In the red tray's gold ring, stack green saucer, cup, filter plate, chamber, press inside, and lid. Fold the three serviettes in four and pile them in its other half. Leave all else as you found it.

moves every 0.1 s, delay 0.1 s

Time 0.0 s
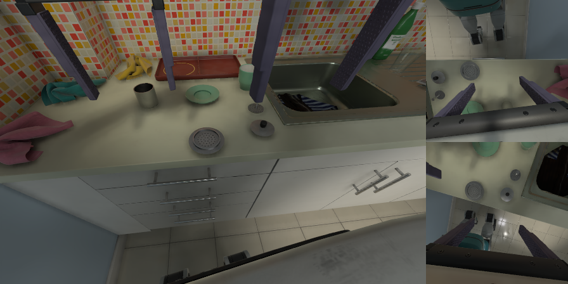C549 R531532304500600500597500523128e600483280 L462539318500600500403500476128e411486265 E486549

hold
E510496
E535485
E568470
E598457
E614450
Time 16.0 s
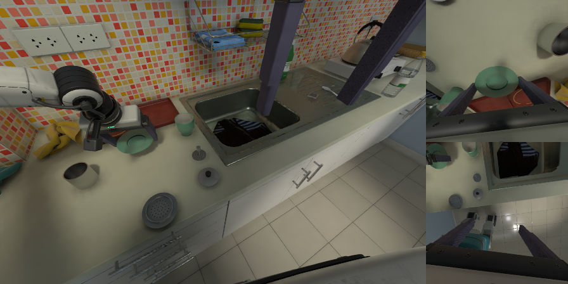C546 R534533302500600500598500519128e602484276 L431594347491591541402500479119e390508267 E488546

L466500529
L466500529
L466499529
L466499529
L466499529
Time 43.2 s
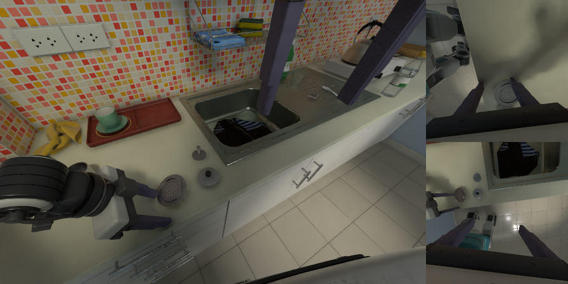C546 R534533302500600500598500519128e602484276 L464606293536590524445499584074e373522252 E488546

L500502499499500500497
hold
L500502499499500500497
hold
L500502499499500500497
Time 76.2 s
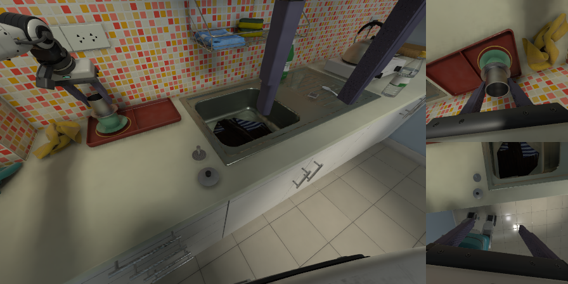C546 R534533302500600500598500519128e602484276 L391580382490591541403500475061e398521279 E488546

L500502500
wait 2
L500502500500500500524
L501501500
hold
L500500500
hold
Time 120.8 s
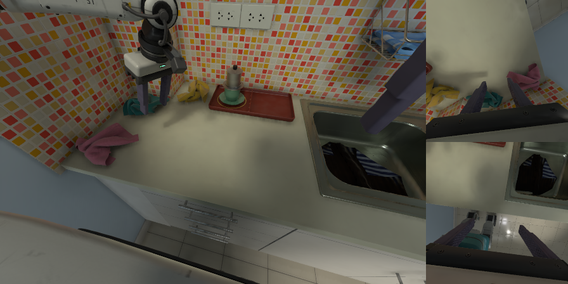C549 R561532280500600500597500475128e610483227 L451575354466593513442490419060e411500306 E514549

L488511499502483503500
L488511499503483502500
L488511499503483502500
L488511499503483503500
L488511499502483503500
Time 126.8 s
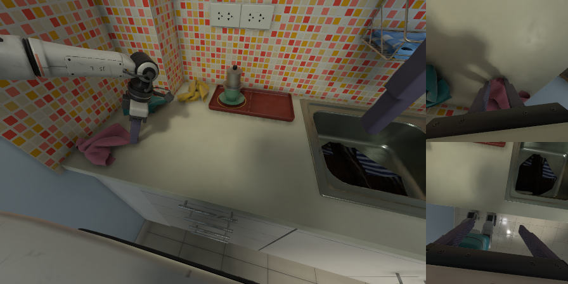C549 R561532280500600500597500475128e610483227 L424606350459590487530500405040e401521310 E514549

hold
L499502500500500500497
hold
L499502500500500500497
hold
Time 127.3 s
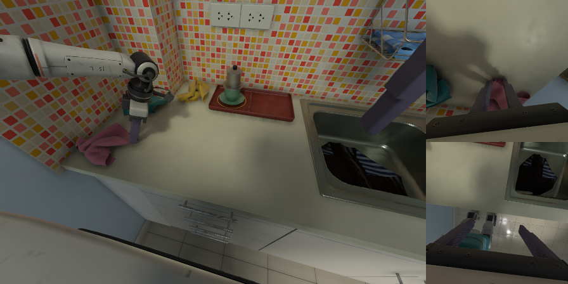C549 R561532280500600500597500475128e610483227 L424606350459590487530500405032e401521309 E514549

L499502500500500500497
hold
L499502500500500500497
hold
L499502500500500500497
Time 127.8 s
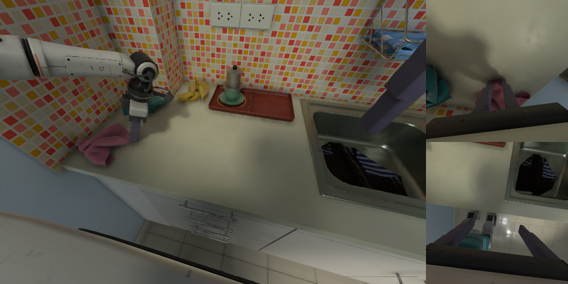C549 R561532280500600500597500475128e610483227 L424606350459590487530500405027e401521309 E514549

hold
L499502500500500500497
hold
L499502501500500501497
hold
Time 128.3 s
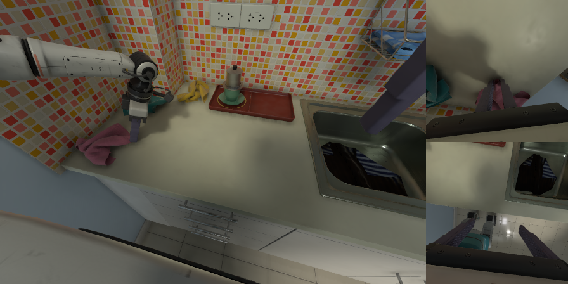C549 R561532280500600500597500475128e610483227 L424606350459590487531500405019e401521309 E514549

L499502501500500500497
hold
L499502500500500500497
hold
L499502500500500500497
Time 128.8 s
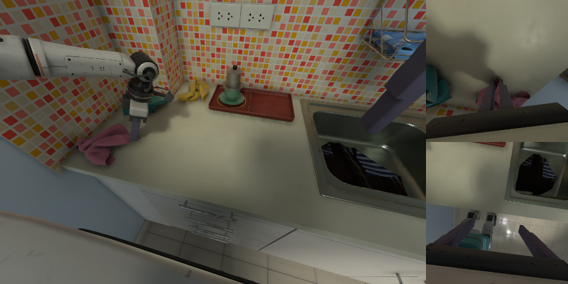C549 R561532280500600500597500475128e610483227 L424606350459590487531500405013e401521310 E514549

hold
L499502500500500500497
hold
L499502500500500500497
hold
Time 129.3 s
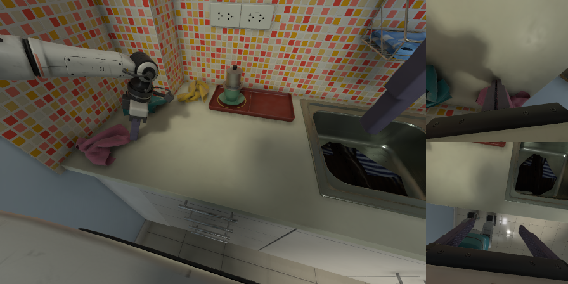C549 R561532280500600500597500475128e610483227 L424606350459590487531500405003e401521309 E514549

hold
L499502500500500500508
hold
hold
hold
L499502500500500500508
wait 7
L501499500499500501504
L503497499
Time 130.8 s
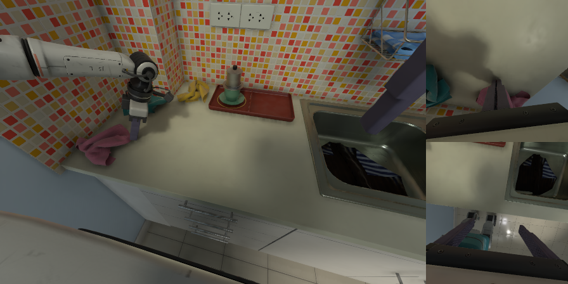C549 R561532280500600500597500475128e610483227 L424606350459590487531500405003e401521309 E514549

L506492499500500500500
L509487499
L511484499
L513483499
L514482498
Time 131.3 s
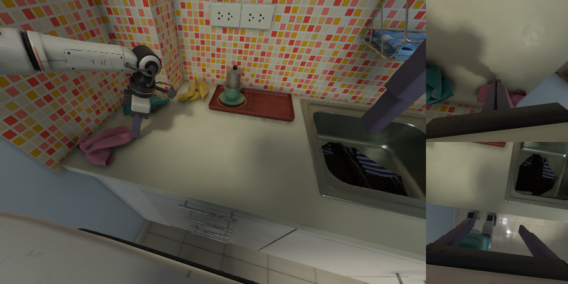C549 R561532280500600500597500475128e610483227 L428601349459590487531500405003e403519310 E514549

L513482498
L513482498
L513482498500501500500
L514480498500503499500
L515478499500506498500
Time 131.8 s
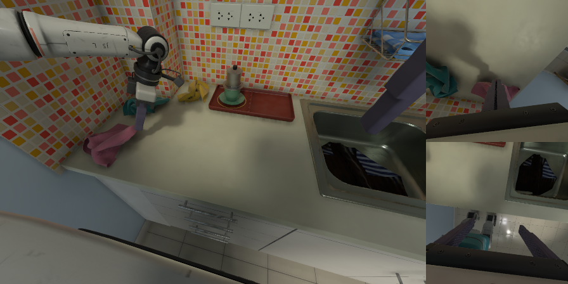C549 R561532280500600500597500475128e610483227 L435591348458590487530500405003e406515310 E514549

L515475498499510497500
L516473498499513496500e502485495
L518472498499515495500
L518471498499516495500
L518471498499517494500
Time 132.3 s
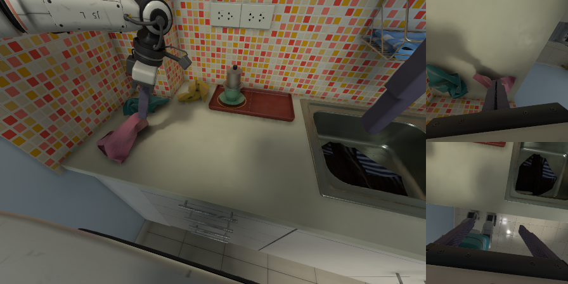C549 R561532280500600500597500475128e610483227 L444577347463593494510498401003e408508309 E514549

L518471498500517494500e501483492
L519471498500517495500e503479491
L519470498499517495500e503483492
L518471498499517494500
L518472498500517495500
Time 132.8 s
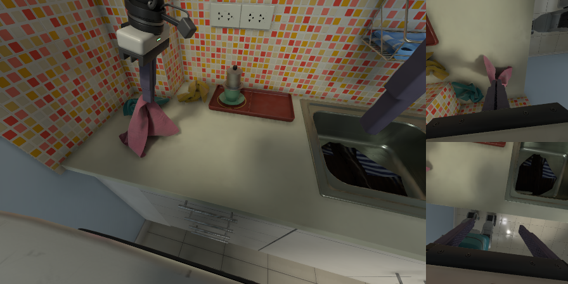C549 R561532280500600500597500475128e610483227 L455560346473596505477498403003e409499305 E514549

L517473498501517496500
L515476498501517497500
L513480499503516498500
L511484500505516499500
L509487501506517500500
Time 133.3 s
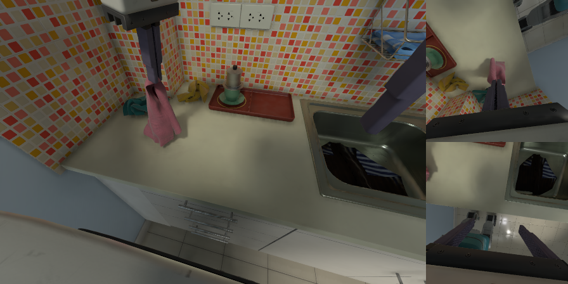C549 R561532280500600500597500475128e610483227 L463546345482597514447503415003e410495302 E514549

L508487501507517501500
L508488500507516501500
L508488500507516501500e495495493
L509488500506516501500e495495493
L509488500506516501500
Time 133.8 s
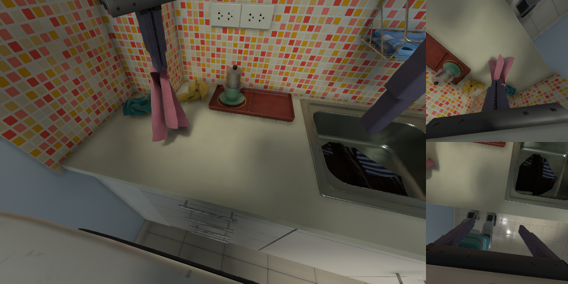C549 R561532280500600500597500475128e610483227 L468539345488594531423511438003e407493299 E514549

L509487501507517501500
L509487500507517501500
L509488500507516501500
L509488500506516501500
L510487500506517500500
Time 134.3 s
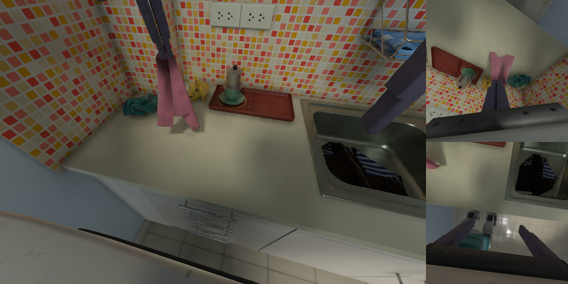C549 R561532280500600500597500475128e610483227 L473532345499589545407516467003e404492297 E514549

L510487499507517500500
L510488499507516501500
L509488499507516501500
L510487499507517501500
L510487499507517501500
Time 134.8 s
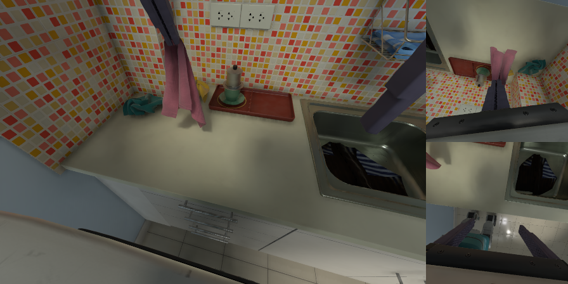C549 R561532280500600500597500475128e610483227 L479525345514583555401516500003e400494296 E514549

L510488498506516501500
L510488498506516501500
L510487498507517501500
L510487498507517500500
L510487498507516500500
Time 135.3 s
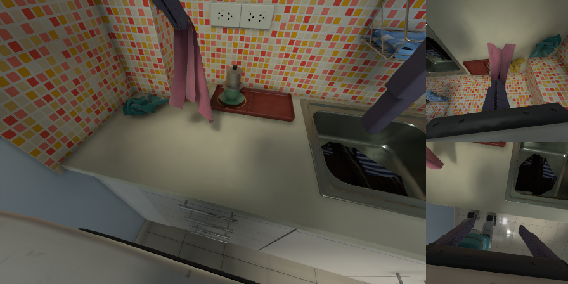C549 R561532280500600500597500475128e610483227 L484518344530576558406512533003e396497295 E514549

L510487497507516501500
L510488497507517501500
L510488497506516501500
L509488498506514500500
L508491498505513500500
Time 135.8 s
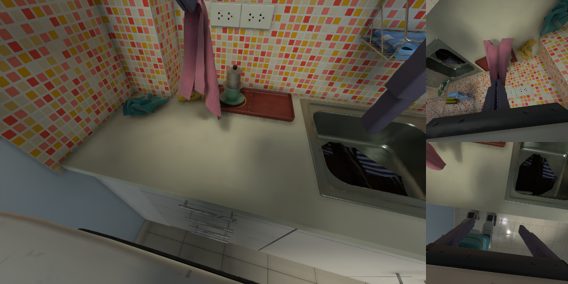C549 R561532280500600500597500475128e610483227 L490511342547569555422505562003e393501295 E514549

L505493498504509500500
L503496499502505501500
L502498499501503500500
hold
L500500500500500500500
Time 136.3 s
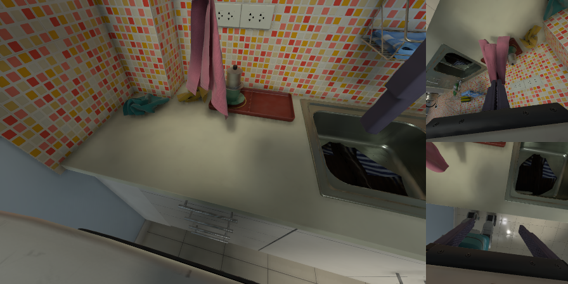C549 R561532280500600500597500475128e610483227 L493507341555566551432500573003e392502296 E514549

hold
hold
E499496
E490480
E478455
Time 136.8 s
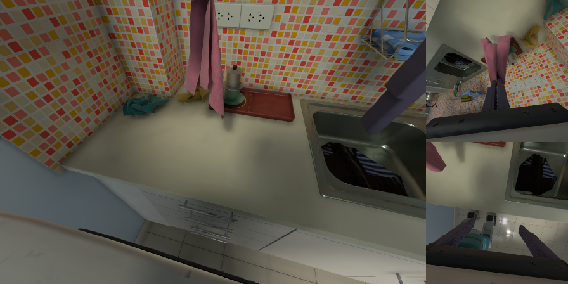C549 R561532280500600500597500475128e610483227 L492507341555566551432500573003e392502295 E514549

E468436
E468436
E479457
hold
hold
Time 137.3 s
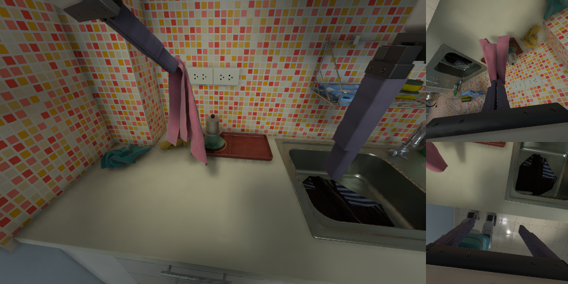C533 R554537286500600500599500488128e610489240 L478513337548566558423500563003e385508278 E506533

hold
hold
hold
hold
hold
hold
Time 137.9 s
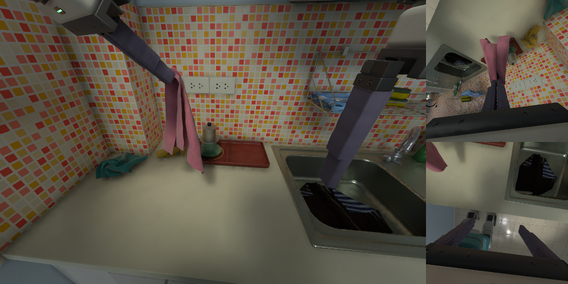C531 R553537286500600500599500489128e610489241 L477513337547566559422500562003e384508277 E506531

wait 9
R497501502501499500460 L500500501
R494503505503498501460 L500501502
R489506509506496502460 L500502503
R485508512508494503460 L501502503
R481510514509492503460 L501502504
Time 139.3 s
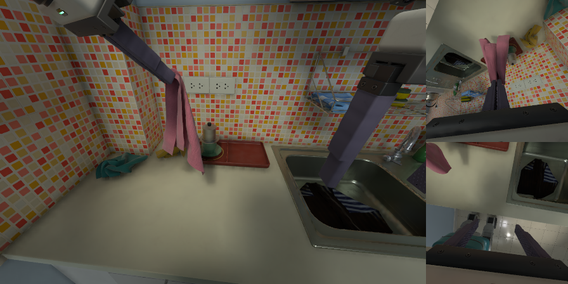C531 R551539289498600505600502492094e610489241 L477513337547566559422500562003e384508277 E506531

R479511516511491504465 L501503505
R477511518512491504500e501501502 L501504505
R477511517511491504500e500500502 L501503505
R477511517511491504500 L500503505
R477511517512491504500 L500503505
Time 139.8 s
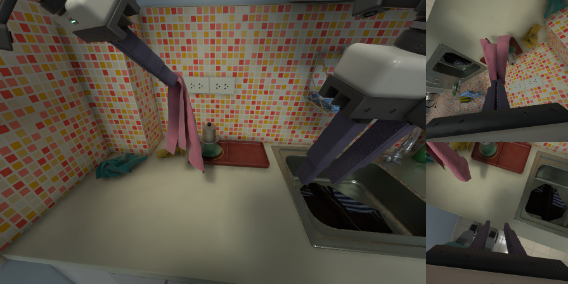C531 R539545297490597524599508510040e610490244 L477515340547566559422500562003e385509278 E506531

R477510517512491504500 L501503505
R477510517512491505500 L501503505
R477510517512491505500e500504506 L501503505
R477510517511491504500e498502506 L501503505
R477510516511491504500e497502508 L501503505e501498500
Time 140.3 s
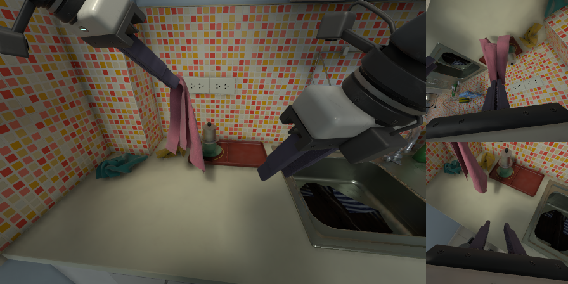C531 R526551307477588542595511529040e610492248 L478517343547566559422500562003e385510279 E506531

R477510516512491504500 L501503505
R477510516512491504500 L501502504
R477510516512491504500 L500503505
R477509516512492504500 L501503506
R477509516511491504500 L501504505
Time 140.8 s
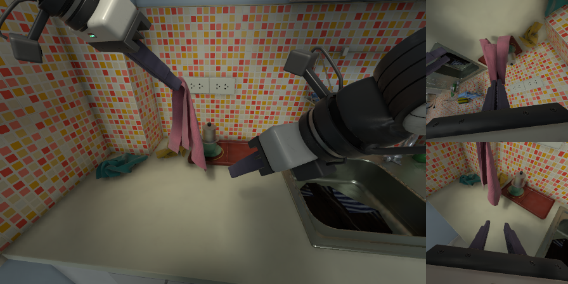C531 R513557316463575555588508547040e608494254 L478519345547566559422500562003e386510279 E506531

R477509516511491504500 L501503505
R477509515512491504500 L501503505
R479508513511492504500 L501503504
R483507511509493503500e497515516 L501502504
R488504508506495502500e498511511
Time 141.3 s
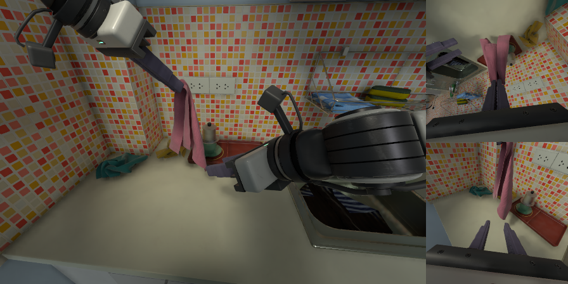C531 R501562325449560562578503562040e605500264 L479520348547566559422500562003e386511281 E506531

R492502505504497502500e500509508 L500501501
hold
hold
hold
hold
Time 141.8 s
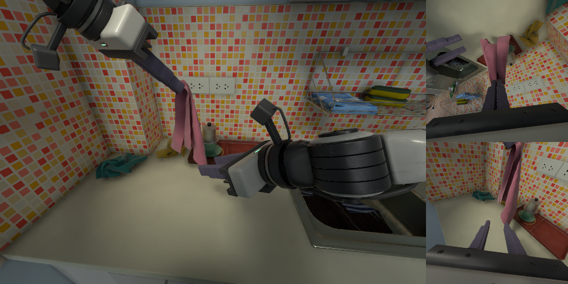C531 R497563327444554562575500567040e604504268 L479521349547566559422500562003e387511281 E506531

hold
L499499500
hold
hold
hold
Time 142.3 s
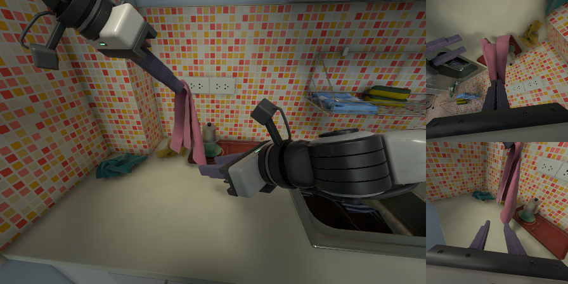C531 R497563327444554563575500567040e604504268 L479521349547566559422500562003e387511281 E506531

hold
hold
hold
hold
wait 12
R498500501501502500492
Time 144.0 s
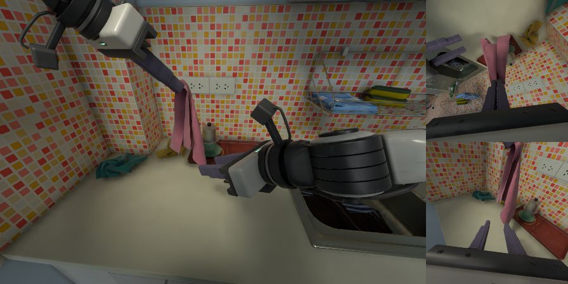C531 R497563327444554563575500567040e604504268 L479521349547566559422500562003e387511281 E506531

R495500502502504500500
R491500504502506501500
R488499505503509502500
R485498506504511502500
R483498507505513503500
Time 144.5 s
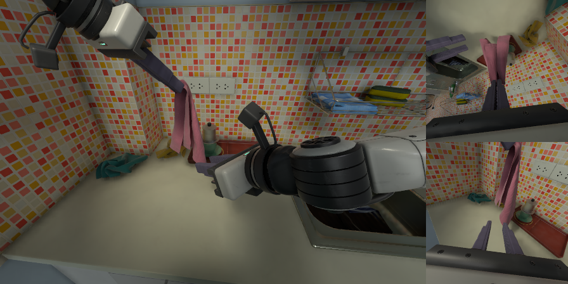C531 R493563329450551570581499559032e598505273 L479521349547566559422500562003e387511281 E506531

R483498507505514503500
R483497507505514503500
R483498506505513502500
R483498506505513502500
R485499508505511502500
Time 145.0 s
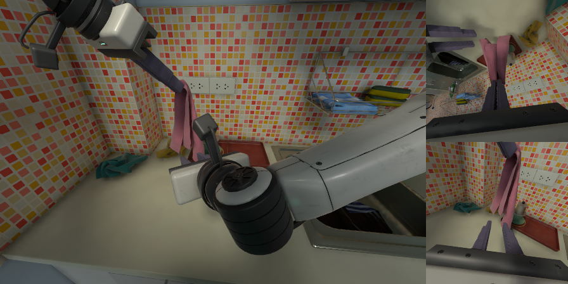C531 R484562332467542584593499537032e575505284 L479521349547566559422500562003e387511281 E506531

R486501510504508502500
R488504513502505501500
R490505515501503501500
R492505514
R493505513
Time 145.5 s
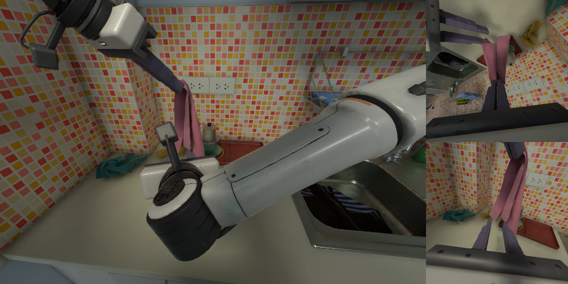C531 R476563339479536591597500523032e559508288 L479521349547566559422500562003e387511281 E506531

R495504509
R497503505
R499501503
hold
hold
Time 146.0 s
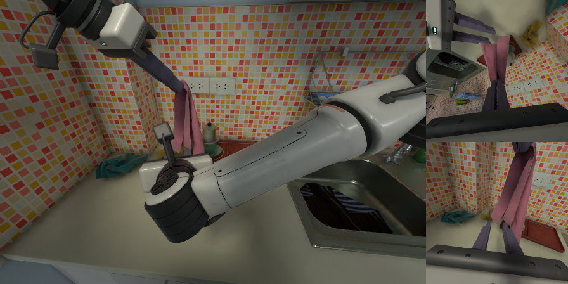C531 R474565343479536591597500523032e557510289 L479521349547566559422500562003e387511281 E506531

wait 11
R499501501
R499502503
R499503506
R498503509
R497504511
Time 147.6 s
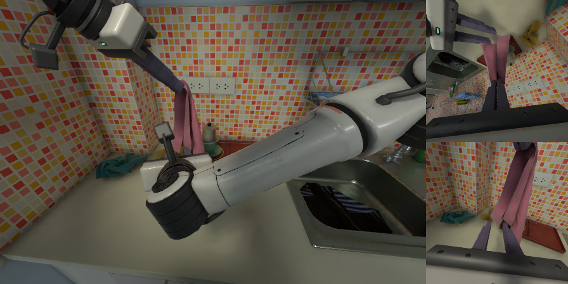C531 R474566345479536591597500523032e557511289 L479521349547566559422500562003e387511281 E506531

R497505512
R497505513
R497505513
R496505512500500500500
R497505512
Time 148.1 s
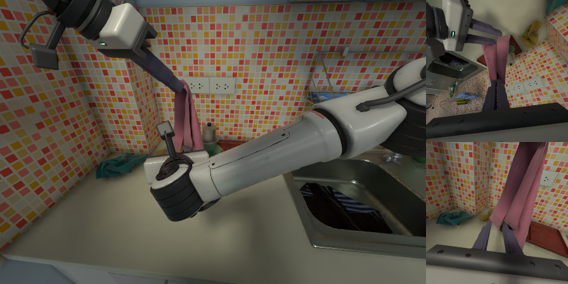C531 R472568352479536591597500523032e555514291 L479521349547566559422500562003e387511281 E506531

R497505511
R498504510
R499503507
R499501504
hold
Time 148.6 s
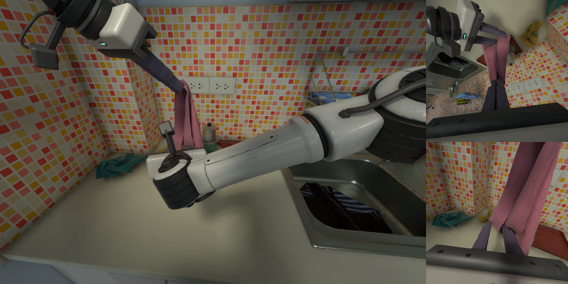C531 R471571357479536591597500523032e554516291 L479521349547566559422500562003e387511281 E506531

R499500500
hold
hold
hold
R500500500500500500494
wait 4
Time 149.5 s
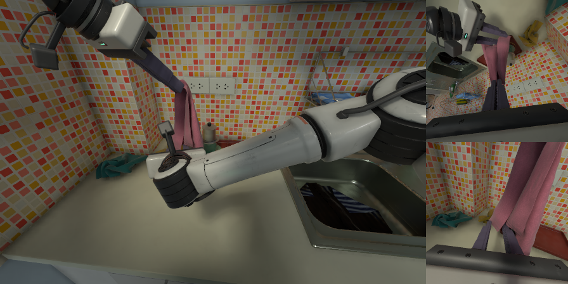C531 R470571358479536591597500523029e554516292 L479521349547566559422500562003e387511281 E506531

R500500500500500500494
hold
R500500500500500500494
hold
R500500500500500500495
